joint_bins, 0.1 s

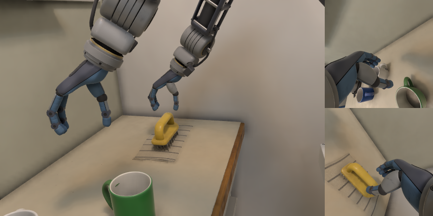R joints 20 32 -6 112 86 20 -109, 707 -292 119, 0 0 -100, 99 10 0, 50, tips 12 8 105, 17 71 105, 4 71 105, -10 71 103. L joints -7 21 10 111 -59 32 89, 714 62 209, 0 0 -100, -90 -44 0, 61, tips 13 -2 105, 17 -77 105, 3 -76 105, -10 -77 102. Torso joints 571. Camera 403 418 374, 38 -87 -32, -92 -37 -9

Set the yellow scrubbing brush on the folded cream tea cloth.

127 119 124 133 117 131 138 192 128 128 128 128 128 128 128 128 128 128 128 128 128 128 128 128 128 128 128 195 128 128 128 128 128 128 128 128 128 128 128 128 128
